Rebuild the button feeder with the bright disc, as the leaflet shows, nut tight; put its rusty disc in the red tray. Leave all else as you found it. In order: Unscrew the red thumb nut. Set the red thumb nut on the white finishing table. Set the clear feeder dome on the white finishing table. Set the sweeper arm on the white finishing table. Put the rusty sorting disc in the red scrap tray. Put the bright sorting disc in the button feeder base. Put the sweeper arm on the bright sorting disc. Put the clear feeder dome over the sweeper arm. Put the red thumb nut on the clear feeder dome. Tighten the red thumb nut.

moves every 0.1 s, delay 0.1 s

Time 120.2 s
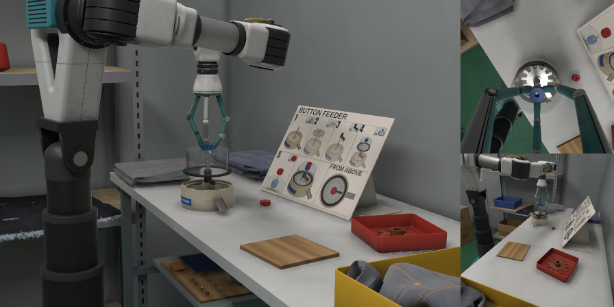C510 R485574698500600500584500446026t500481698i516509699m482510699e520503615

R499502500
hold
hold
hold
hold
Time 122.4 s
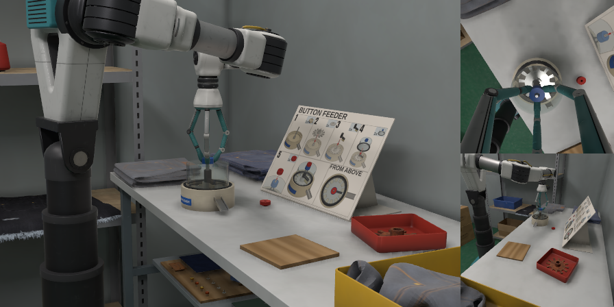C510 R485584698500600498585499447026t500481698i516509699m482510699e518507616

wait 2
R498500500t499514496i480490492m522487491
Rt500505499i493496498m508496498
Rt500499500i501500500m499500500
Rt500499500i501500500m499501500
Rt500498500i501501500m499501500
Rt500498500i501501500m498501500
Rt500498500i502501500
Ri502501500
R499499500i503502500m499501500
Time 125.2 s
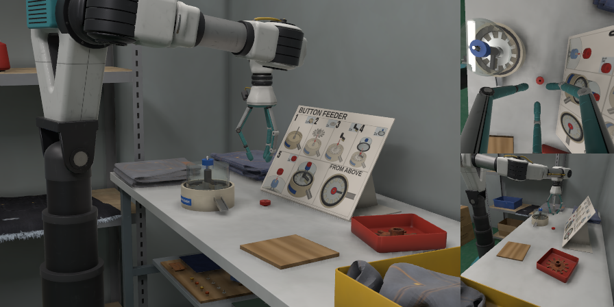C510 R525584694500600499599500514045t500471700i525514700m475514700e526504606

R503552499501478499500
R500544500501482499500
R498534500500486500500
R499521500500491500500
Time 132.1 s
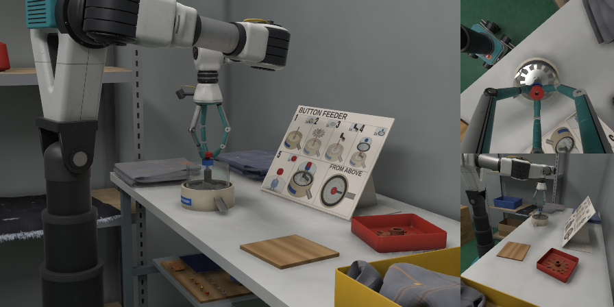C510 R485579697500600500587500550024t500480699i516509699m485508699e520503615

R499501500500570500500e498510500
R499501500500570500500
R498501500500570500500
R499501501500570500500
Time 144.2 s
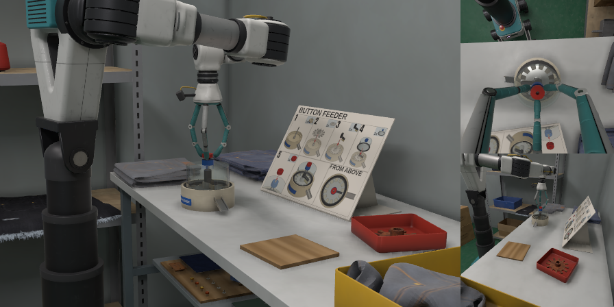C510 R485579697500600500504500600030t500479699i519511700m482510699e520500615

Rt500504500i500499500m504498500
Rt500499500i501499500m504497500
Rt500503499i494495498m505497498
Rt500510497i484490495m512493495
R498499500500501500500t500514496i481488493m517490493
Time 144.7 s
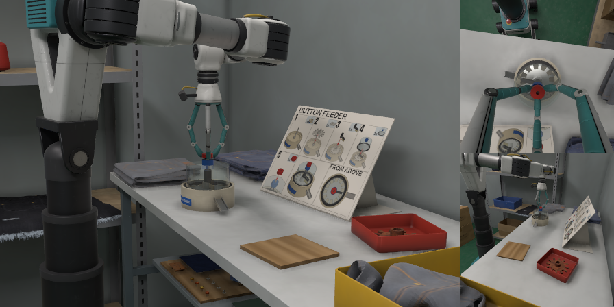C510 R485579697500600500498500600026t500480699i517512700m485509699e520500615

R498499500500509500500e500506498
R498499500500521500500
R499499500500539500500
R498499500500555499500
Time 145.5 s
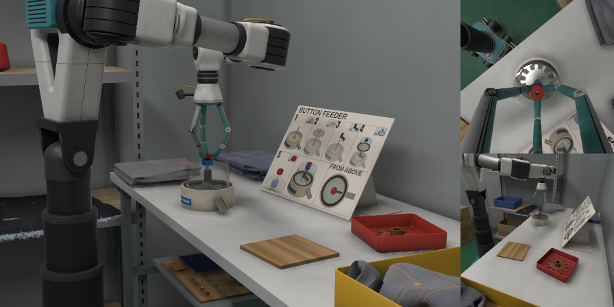C510 R485579697500600500586500551025t500481699i517511699m486509699e520503615

R499499501500573499500t500513496i483490494m515490494
R499499501500573499500
R499499501500573500500t500515495i481489493m517488493
R499499501500573500500t500518494i479488491m520487491e498511499
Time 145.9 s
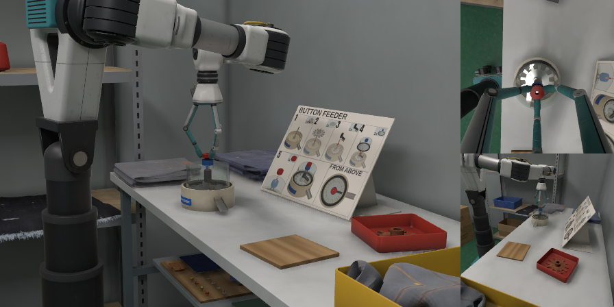C510 R485579697500600500598500481025t500480699i516511699m485508699e520505615

R499499501500573500500t500519493i477486490m523486490
R500499501500573499500
R500499501500573499500
R500499501500573499500
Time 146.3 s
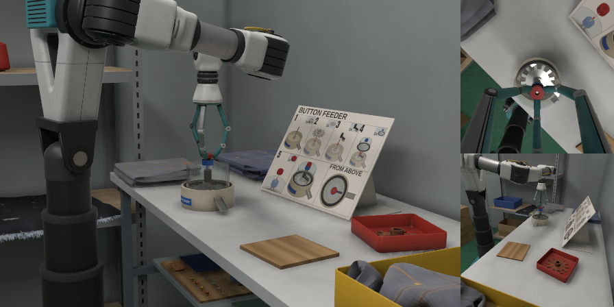C510 R485579697500600500553500415024t500481698i515511699m485508699e519508615

R500499501500573499500
R501499501500573499500
R501499500500573499500
R501499500500573500500e497513498
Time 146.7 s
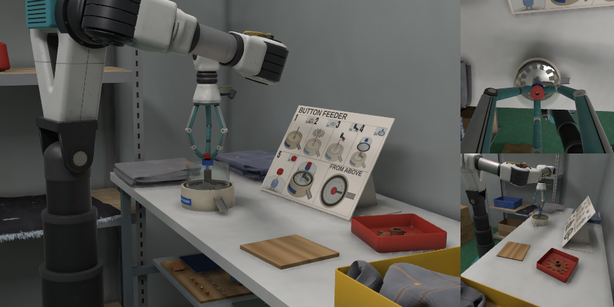C510 R485579697500600500464500407024t500481698i515511699m485509699e518511615

R501499500500573500500
R501499500500573500500i479484490m522486490
R501499500499573499500
R501499499499573499500
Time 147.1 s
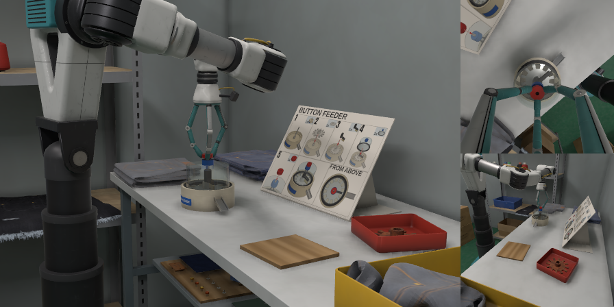C510 R485579697499600500411500454024t500481698i516511699m485509699e517515614

R501499499499573499500m523485490
R501499499500573499500
R500499499500573499500e493516500
R500499499500571500500t500513496i483487493m517488493
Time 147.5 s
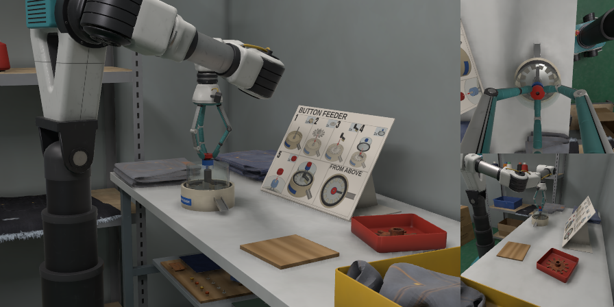C510 R485579698500600500410500543024t500482698i516511699m485509699e515519614

R500499499500559500500t500504499i494496498m506496498
R500499499499543500500t500499500i500501500m499500500
R499499499499517499500t500499500i501501500m499500500
R499499499500493499500t500498500i501501500m498500500
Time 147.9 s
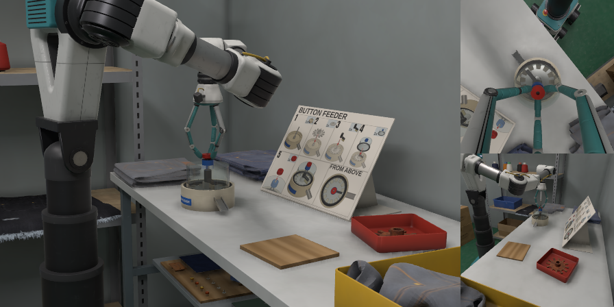C510 R485579697500600500437500578028t500480698i518513700m484511699e514522614

R499499499500466500500t500498500i501501500m498500500
R499499499500446500500t500494500i505502500m493503500
R499499500500434500500t500495501i506501500m493503500
R498499501500429500500t500496501
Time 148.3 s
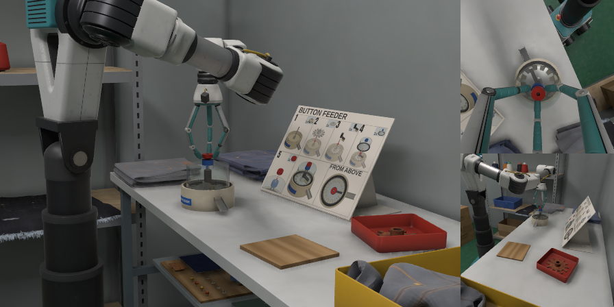C510 R485579697500600500405500530041t500474699i523515700m477514699e515519614

R498499500500428500500t500498501i502500500
R498499500500427500500
R499499500500427500500t500499500i500499500
R499499501500427500500
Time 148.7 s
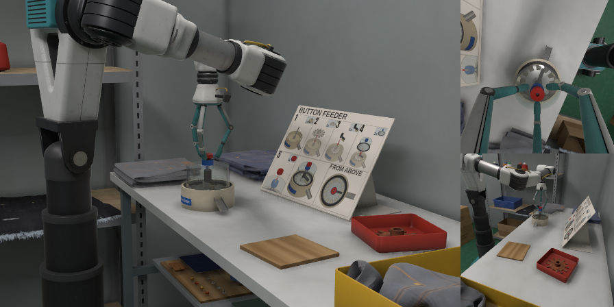C510 R485579697500600500409500459043t500473699i524515700m476514699e517514614

R499499500500428500500e503492500
R498499500500428500500
R498499500500427500500
R499499500500427500500
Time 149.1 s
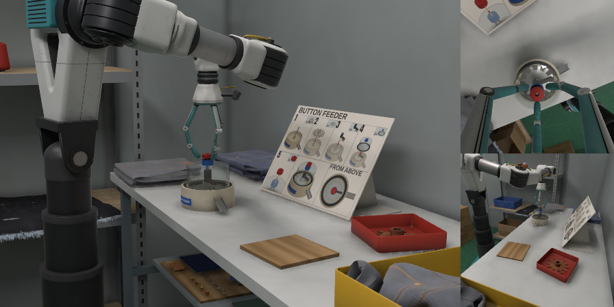C510 R485579697500600500468500405043t500472699i525514700m476514699e518511614

R499499500500427500500
R499499500500427500500
R498499500500427500500
R499499500500428500500
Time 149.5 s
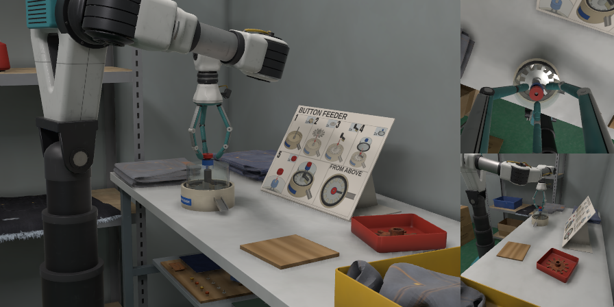C510 R485579697500600500557500418043t500472699i525514700m476514699e519508615

R499499500500428500500
R499499500500428500500
R499499500500427500500
R498499501500427500500
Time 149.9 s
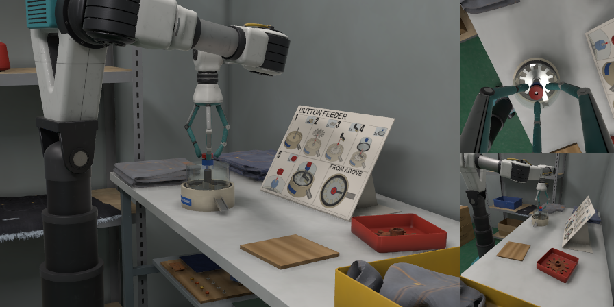C510 R485579697500600500599500485043t500472699i525514700m476514699e520504615

R498499500500427500500
R498499500500427500500e500498501
R499499500500427500500
R499499500500427500500t500502500i497499500m502499500
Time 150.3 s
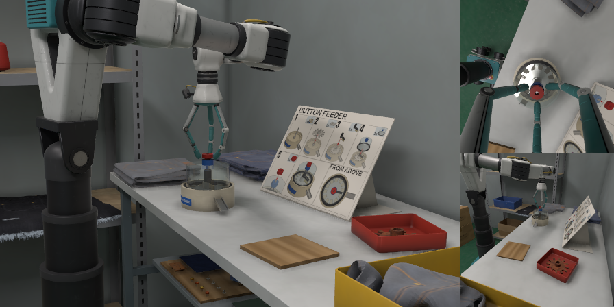C510 R485579697500600500578499563043t500472699i525514700m476514699e520503615

R499499500500428500500t500505500i495498500m504498500
R499499500499430500500i495498500
R498499500499441500500t500504500i496497500m504498500
R498499500500455500500t500504500i496497500m504497500
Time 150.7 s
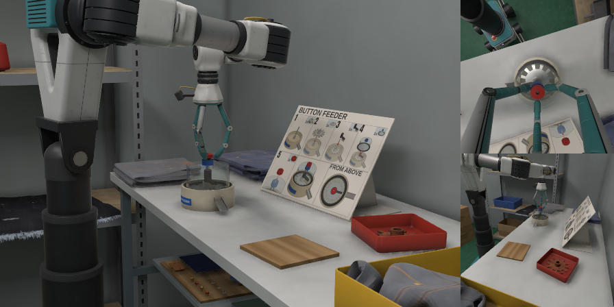C510 R485579697500600500514500599032t500478699i519512700m480512699e520501615

R498499500500473500500t500504500i495497500m504497500
Rt500504500i500499500m504497500
Rt500499500m504498500
Rt500504498i494494497m506497498
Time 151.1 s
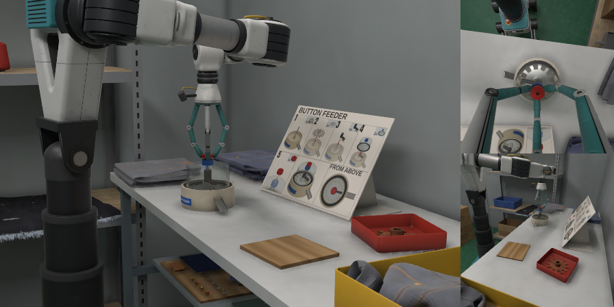C510 R485579697500600500497500600028t500480699i519512700m484509700e520500615

Rt500511496i483489494m513493495
Rt500515495i479487492m516491493
R499499500500505500500t500513496m516491494
R499499500500514500500i482487493
R499499500500530500500
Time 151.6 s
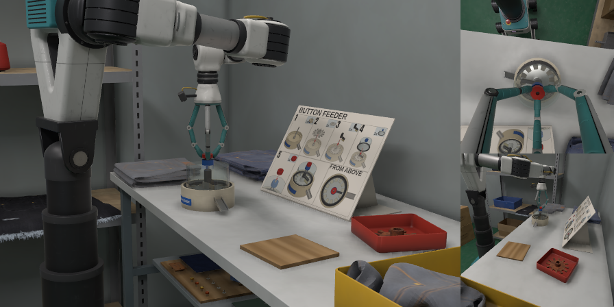C510 R485579697500600500506500600025t500481698i517511699m485510699e520501615

R499499500500548500500m515490494
R499499500500561500500i481489493
R499499500500569500500
R498499500500572500500
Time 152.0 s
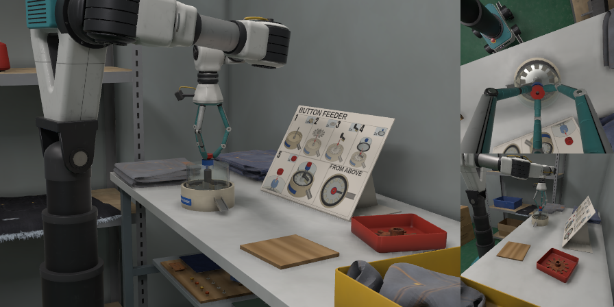C510 R485579697500600500567500575025t500481699i518510699m485509699e520502615

R499499500500573500500
R499499501500573499500i481491493m514490494e498511499
R499499501500572499500
R499499501500573500500t500515496i480490493m515489494
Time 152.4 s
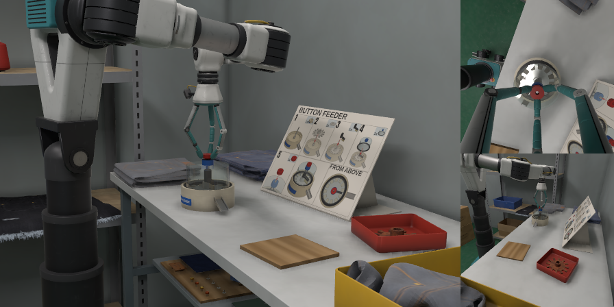C510 R485579697500600500599500512025t500480699i517511699m485508699e520504615

R499499501500573500500t500517495i479488492m518488493
R500499501500573500500t500519494i477487491m521487491
R499499501500573500500t500520493i476486490m523487490
R500499500500573499500
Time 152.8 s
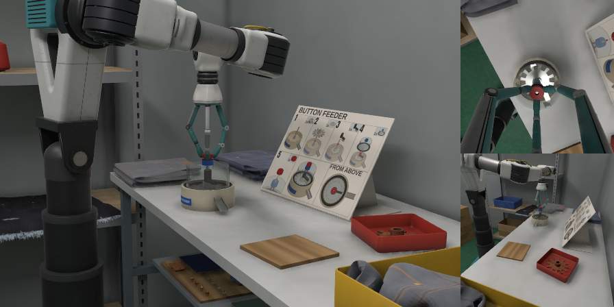C510 R485580697500600500569500428025t500481698i515511699m484508699e519507615

R500499500500573499500i478485491
R500499500500573500500
R500499501500573500500
R500499500500573500500
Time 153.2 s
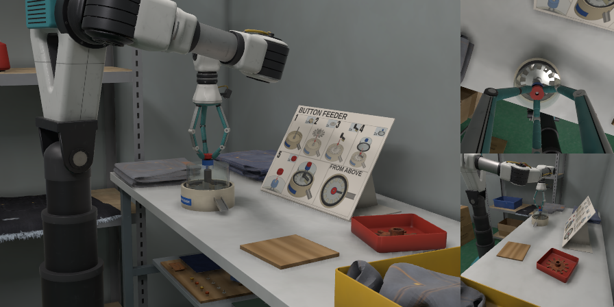C510 R485580697500600501494501400025t500481698i515511699m484508699e519510614

R500499500499573500500
R500499500499573499500
R501499500499573499500e495513500
R500499500500573499500
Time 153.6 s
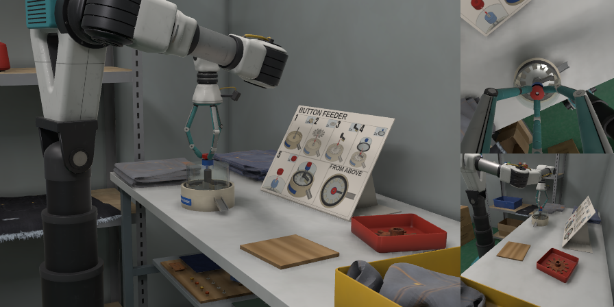C510 R485580697500600500423500437025t500482698i515512699m484509699e518513614

R500499500500573500500t500518494i478483490
R500499499500573500500
R500499499500573500500
R500499499500573499500
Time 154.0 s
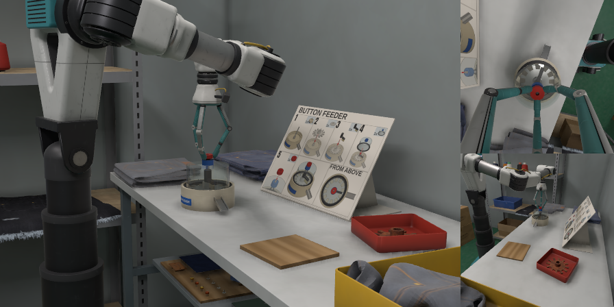C510 R485580697500600500400500504025t500482698i516511699m484509699e516517614

R500499499499573499500
R500499499499565499500t500509498i488491496m512492496
R500499499500552500500t500499500i499500500m500499500
Ri500501500m499500500
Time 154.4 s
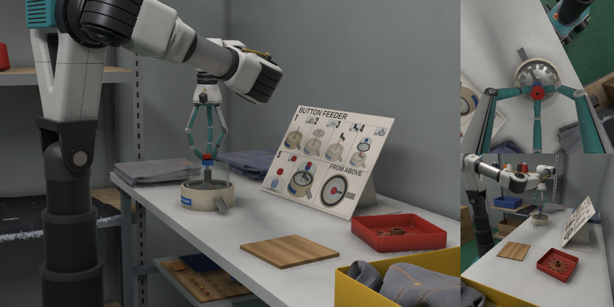C510 R485580697500600500429500571026t500481698i517512700m484510699e514521614

R499499499500505500500t500498500i501501500m498500500
R499500500500479500500t500498500m498500500
R499500500500456500500t500497500i501501500m498500500
R499499500500440500500t500494500i506502499m494503499
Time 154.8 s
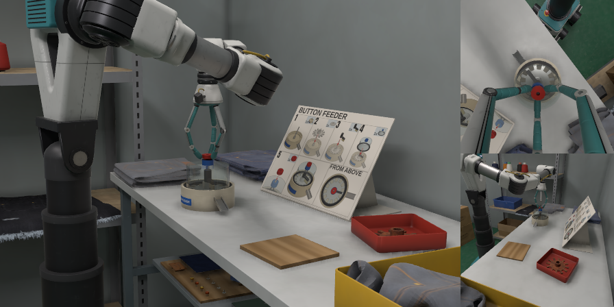C510 R485580697500600500423500563032t500478698i519514700m481511699e515521614

R499499500500432499500t500495501i507501499m494503500e504489502
R498499500500429500500t500496501i505500500
R498499501500428500500t500498501i501499500
R498498500500428500500
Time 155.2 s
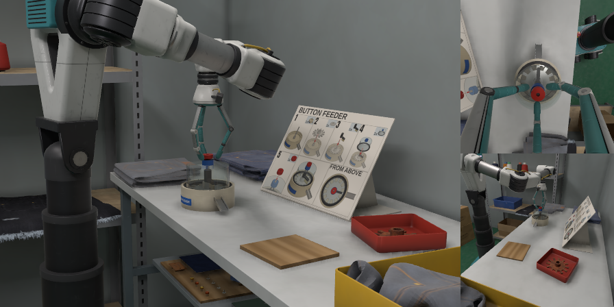C510 R485580697500600500402500480043t500473699i525514699m476514699e516517614

R498499500500429500500
R498499500500429500500
R499499500500429500500
R499499500500428500500
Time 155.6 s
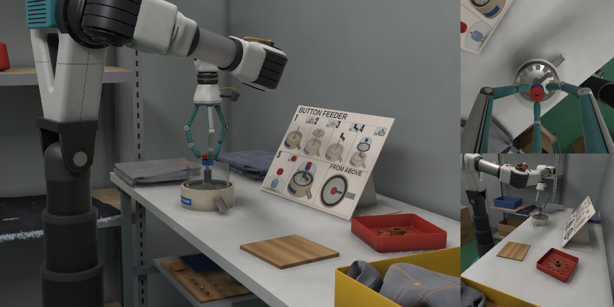C510 R485580697500600500438500421043t500473699i524514699m476514699e518512614

R499499500500428500500
R498499500500428500500
R499498501500429500500
R498499500500429500500
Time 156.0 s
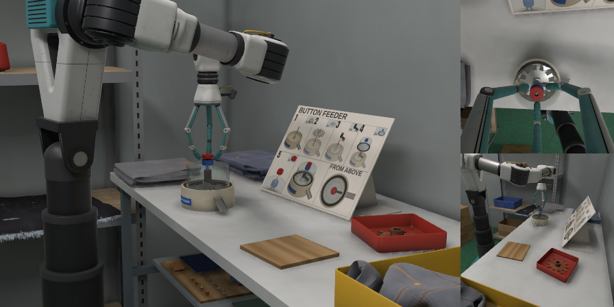C510 R485580697500600500525500403043t500473699i524514699m476514699e519508615

R499499500500428500500
R498499500500428500500
R499499500500428500500e502496498
R499499500500429500500
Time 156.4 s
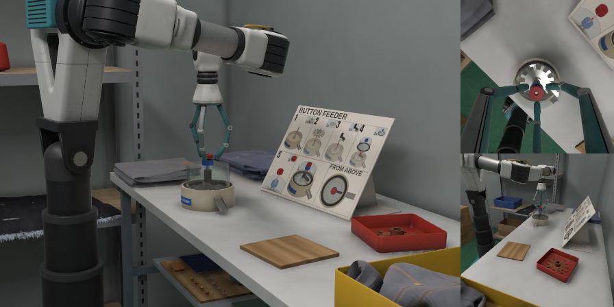C510 R485580697501600500588499452043t500473699i524514699m476514699e519505615

R499499500500429501500
R499499500500428500500
R499499500500428500500
R498499500500428500500t500505500i496498500m504498500
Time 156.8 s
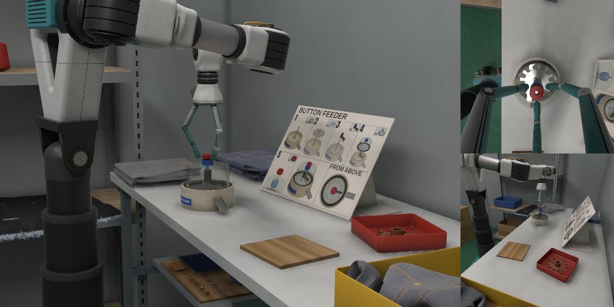C510 R485580697501600500598499520043t500473699i524514699m476514699e520504615

R498498500500429500500
R498498500500429500500t500505500i496498500m504498500
R499499500500428500500t500505500i496498500m504498500
R499499500499435500500t500505500i496498500m504498500
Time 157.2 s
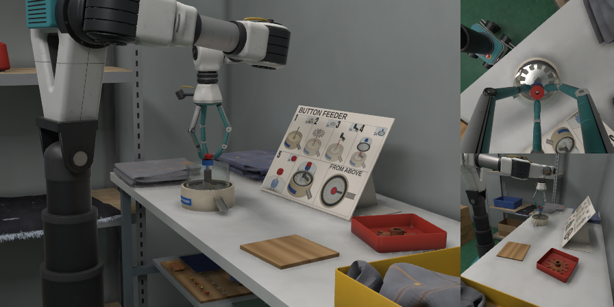C510 R485579697500600500553499585032t500478700i520512699m480511699e520501615

R499499501500448500500t500500499i496498500m504498500
Rt500498500i500499500m504498500
R499499500500495500500t500502500i499498500m501499500
R499499499500521500500t500511498i490493497m510494497
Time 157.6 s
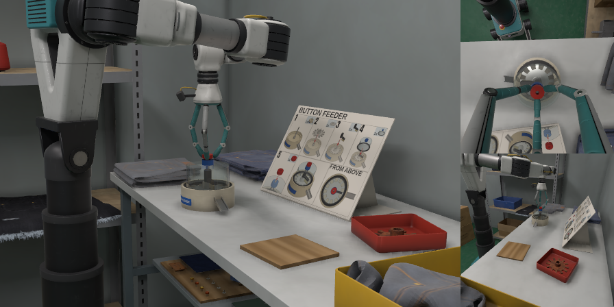C510 R485579697500600500514500599028t500480700i518512700m484510700e520500615

R498499499500543500500t500517495i481488493m518490493
R498500500500557500500t500514495i482489493m517489493
R498499500500565500500m515489493e498509501
R498499501500567500500
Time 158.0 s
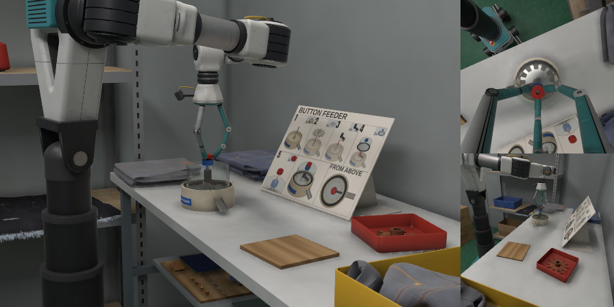C510 R485579697500600500570500572025t500481699i517511699m486509699e520501615

R498499501500568500500m514489494
R499499501500568500500t500514496i483491494
R499499501500568500500t500516495i481489493m517489493
R499499501500568500500t500518494i479488492m520488492
